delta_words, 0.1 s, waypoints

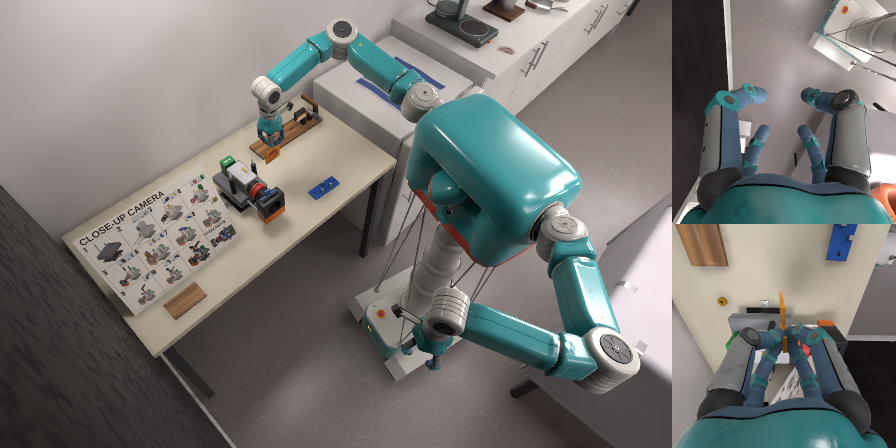R -171 1018 1013, -1 100 2, 1 2 -100, 3, tips 0 -7 122, 9 0 122, 0 9 123, -8 0 122. L 241 933 297, 0 100 0, -24 0 97, 53, tips 0 33 123, 33 0 123, 0 -33 123, -33 0 123. Base. Camera 2064, 4 83 56, 100 -4 0

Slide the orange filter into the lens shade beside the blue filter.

R right 2 up 34 near 99 tipnear 2 tipright 1 close 3t500534466i456500441m500456440r541500441 L down 1 tipaway 0 close 1t500500500i500500499m500500500r500500499 B501500500
